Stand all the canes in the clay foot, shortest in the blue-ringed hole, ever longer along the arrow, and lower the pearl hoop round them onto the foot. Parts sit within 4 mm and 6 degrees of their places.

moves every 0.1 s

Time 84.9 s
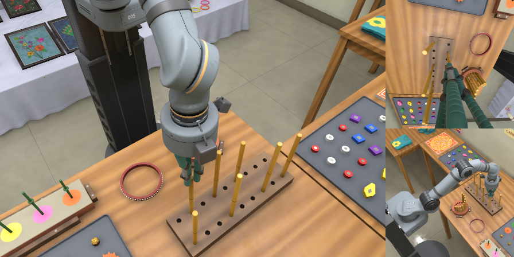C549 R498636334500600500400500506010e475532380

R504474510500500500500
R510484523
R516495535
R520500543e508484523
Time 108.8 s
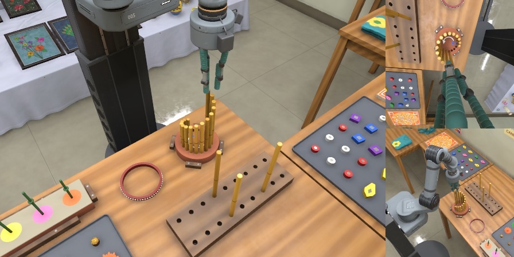C549 R511628400501600500400501506024e480507417

R509495454
R509497451500500501500
R509497450
R510497451
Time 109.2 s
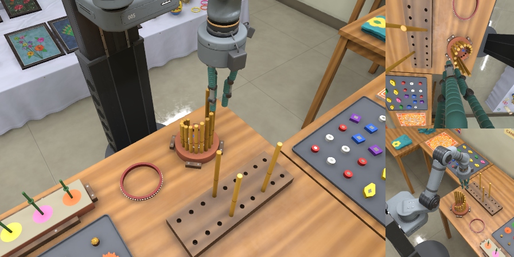C549 R515626379500600501400500506024e482512407

R510497451
R511497451
R511497450
R510498450
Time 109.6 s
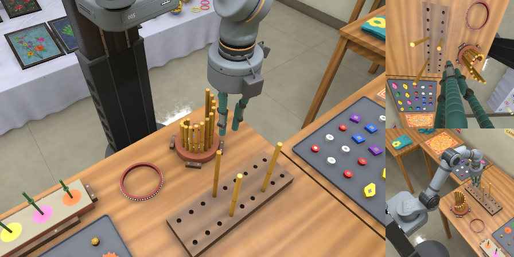C549 R520625358500600501400500506024e486521395

R510500450
R510503451
R509506457
R508510465
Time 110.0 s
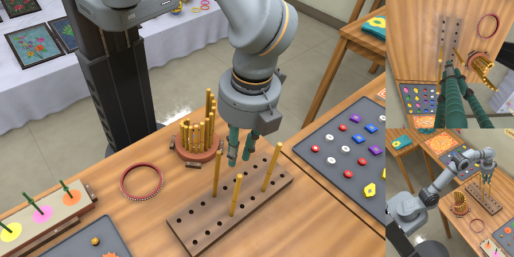C549 R523626338500600501400500506024e491536384

R505515478
R503518489
R502512496
hold
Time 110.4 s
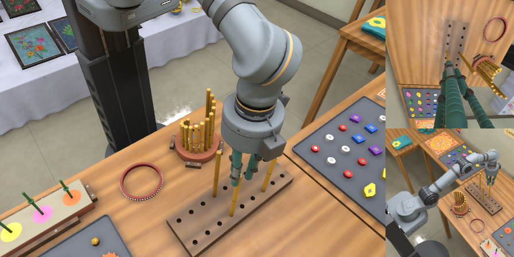C549 R525633332500600501400500506024e493545380

hold
hold
hold
R500499499
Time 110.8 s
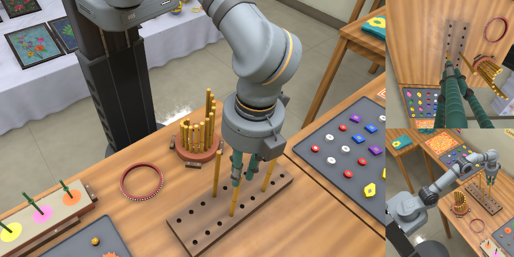C549 R525632332500600500400500506024e493544380

hold
R500499500500500500484
hold
hold
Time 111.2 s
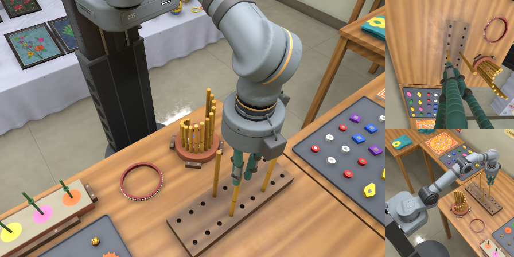C549 R525632332500600500400500506013e493544380

hold
hold
hold
R500500500500500500496
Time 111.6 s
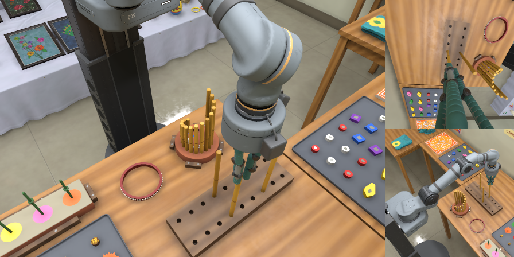C549 R525632332500600500400500506011e493544380

R500500500500500500504
R500492500
R500478500
R500471506
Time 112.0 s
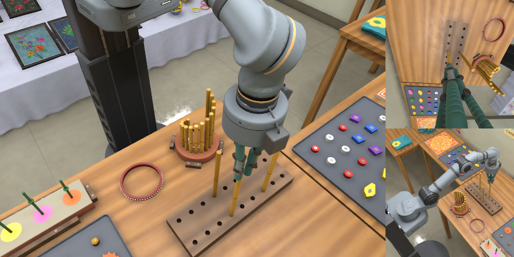C549 R525626332501600500400501506010e493543381

R499474515
R499483528
R500493543e490464525
R500499553
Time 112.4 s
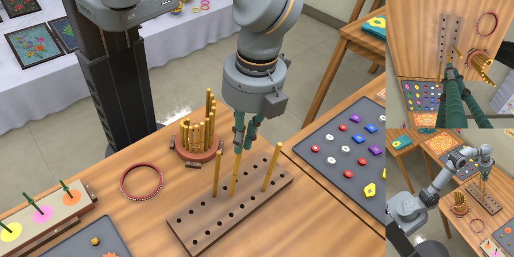C549 R525620346500600499400500506010e490529389

R498501558
R498502558
R498502557
R498502556
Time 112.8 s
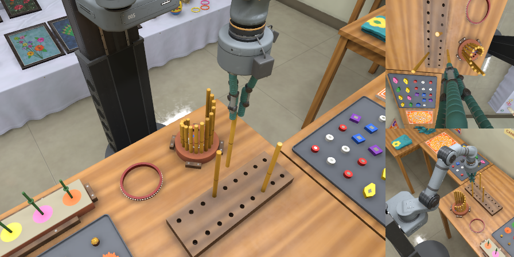C549 R524621371500600499400501506010e486516403

R498502557
R498502557
R498502557
R492502555
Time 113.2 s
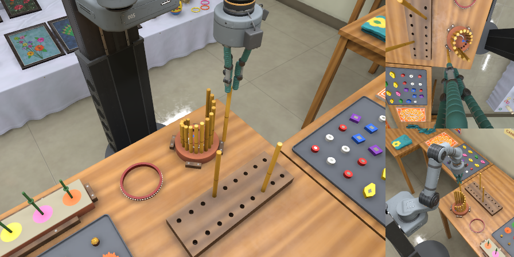C549 R523622395500600499400500506010e485509416

R482502552
R475502542
R473501525
R474503506502500500500
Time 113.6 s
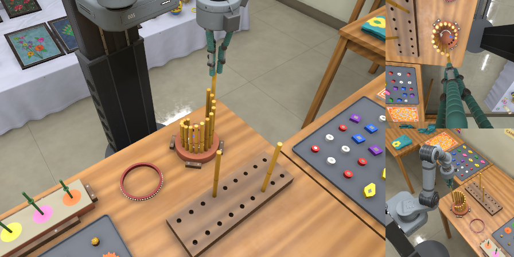C549 R513622410500600499400501506010e478503425

R476507490
R482507485
R491504491
hold
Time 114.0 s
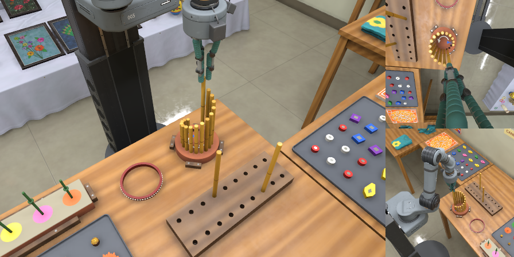C549 R506624406501600501400501506010e474503422

hold
hold
hold
R499500499
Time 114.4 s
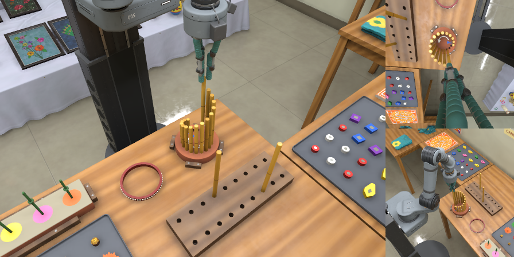C549 R507624406500600500400500506010e475503422

hold
hold
hold
R500502499
R501504498
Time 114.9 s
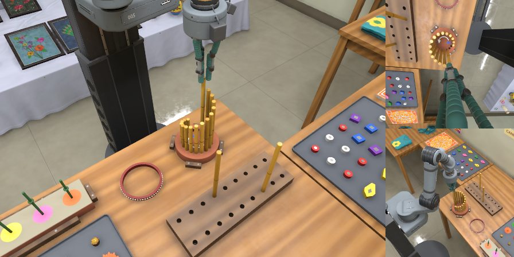C549 R506625406500600500400500506010e475503422

R501506498
R500509499
R499514501
R499516502
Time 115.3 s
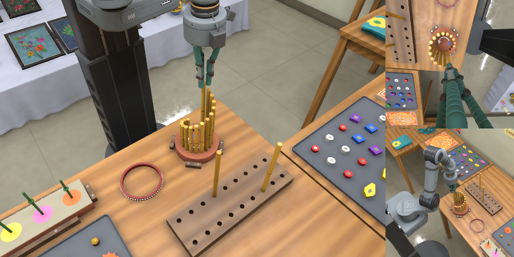C549 R506630406500600500400500506010e478505420

R500510502
R500503501
hold
hold
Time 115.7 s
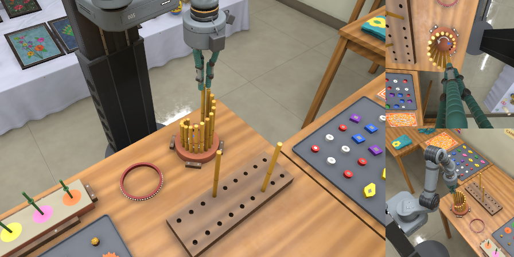C549 R506631406500600500400500506010e480506419

R500501500500500500513
hold
hold
hold
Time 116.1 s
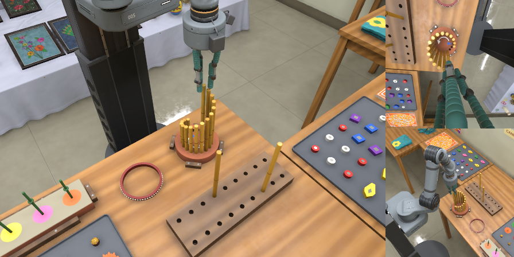C549 R506632406500600500400500506024e480506419

R500498499
R501488497
R501480493
R502482481
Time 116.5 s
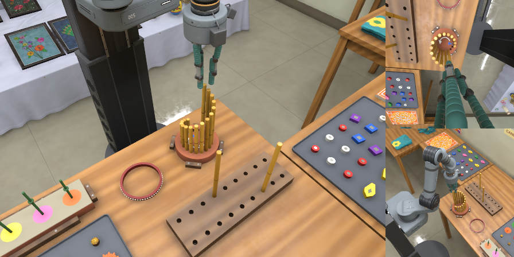C549 R507626404501600500400501506024e476504420

R503490467500500501500
R505496455
R506499450
R506499449
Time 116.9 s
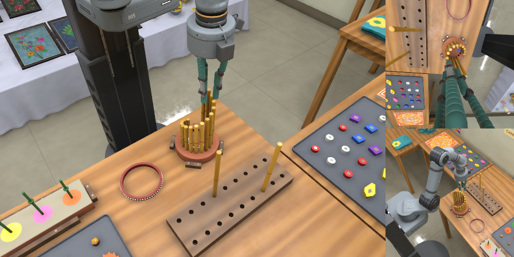C549 R509624385500600501400500506024e477507412

R506498449
R507498450
R507498449
R507498449
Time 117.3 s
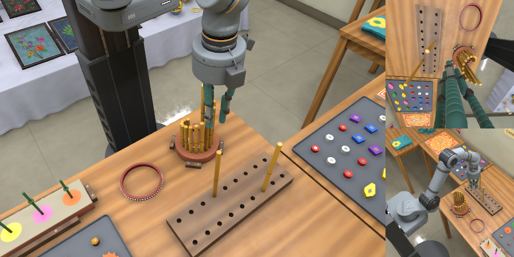C549 R512623363500600501400500506024e480515400

R506499450
R505503459
R504508469
R503515483
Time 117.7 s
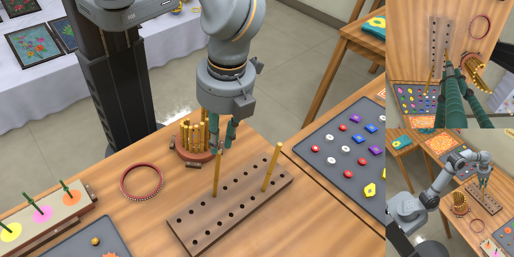C549 R514626347500600501400500506024e483524390

R501519493
R501513499
hold
R500500500499500500500
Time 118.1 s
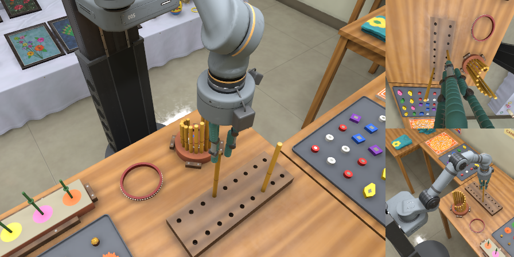C549 R514630346500600500400500506024e484527388

hold
hold
R500499501
R500499502500500500484
hold
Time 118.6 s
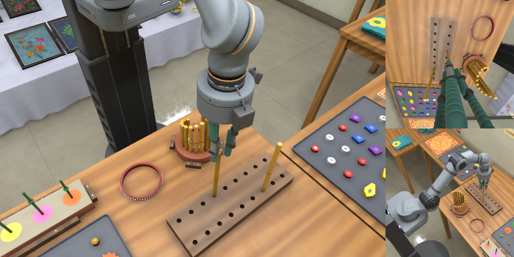C549 R514630346500600500400500506023e484527388

hold
hold
hold
hold
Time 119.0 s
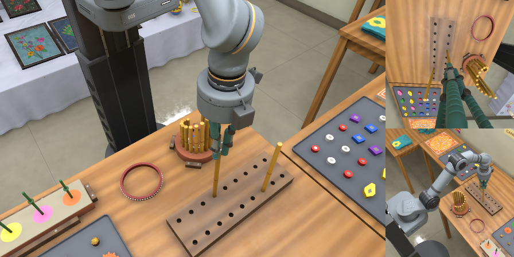C549 R514630347500600500400500506011e484527388

R499498500500500500496
R499486500500500500504
R500474501
R501470506
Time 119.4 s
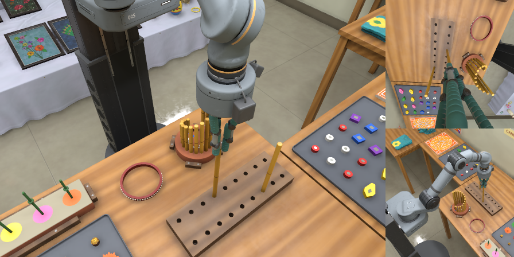C549 R514624347500600500400500506010e483524390

R503474514e494486513
R506485530
R507496544
R509501552
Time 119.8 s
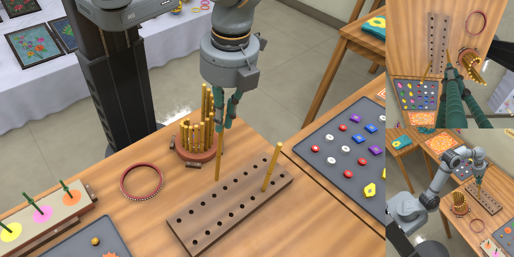C549 R516617358500600499400500506010e481516398

R511502555
R510502554
R509502553
R509502553
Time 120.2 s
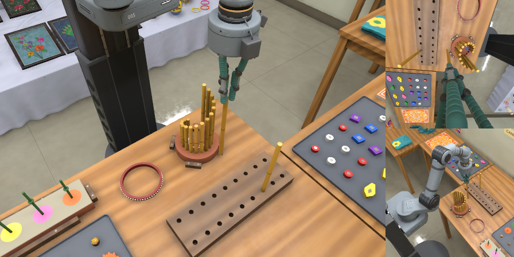C549 R520618381500600499400500506010e482509411

R508502553
R500501551
R490501548
R479501541
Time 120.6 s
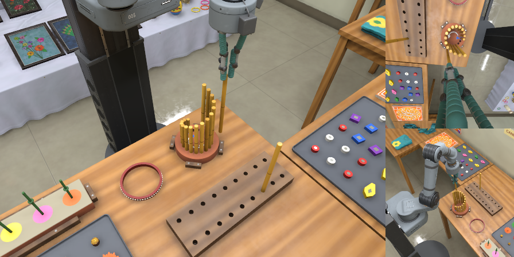C549 R520619403500600499400500506010e481504422

R471502533502500500500
R466502516
R466502499501500500500
R474506487
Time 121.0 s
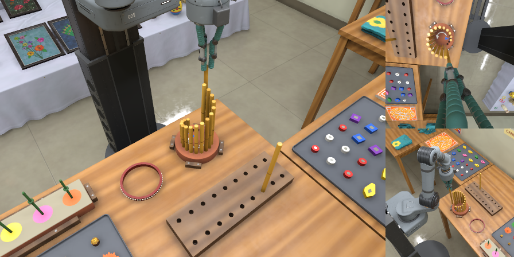C549 R506619411500600500400500506010e471501426

R485510484
R494508489
hold
hold
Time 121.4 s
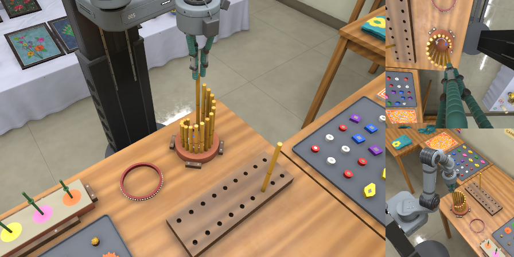C549 R502622407500600500400500506010e470502423

hold
hold
hold
R501500500
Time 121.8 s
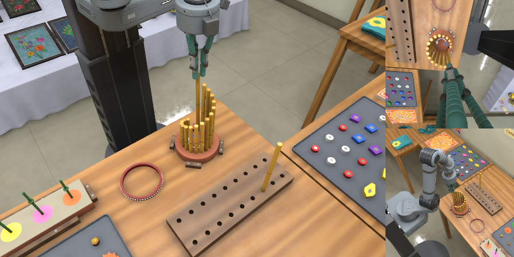C549 R502622407500600500400500506010e470501423

hold
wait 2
R500502500
R499505500
R499508500
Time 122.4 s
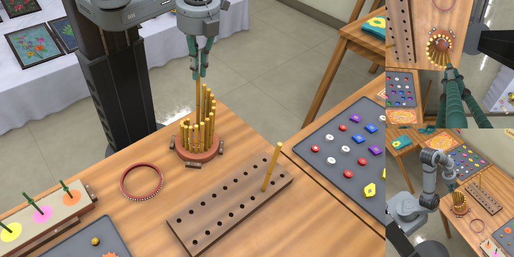C549 R503623407500600500400500506010e471502423

R499510500
R500513501
R501515501
R501510501
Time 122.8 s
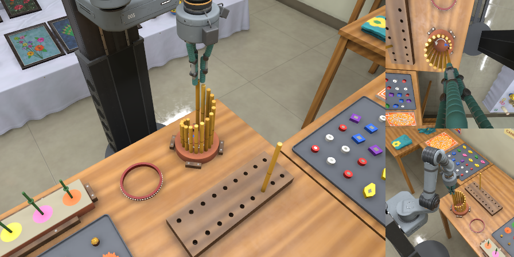C549 R502629407500600500400500506010e475504421

hold
R500501500
R500501500
R500501500500500500513
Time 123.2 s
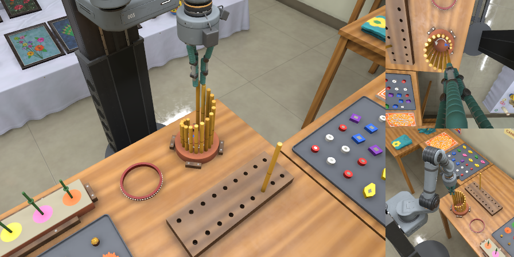C549 R503629407500600500400500506010e476504421

hold
hold
hold
R500498500
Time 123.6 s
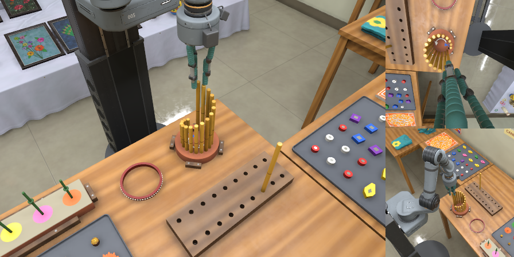C549 R503630407500600500400500506024e476504421

R502489498
R505480494
R512482484
R521490473
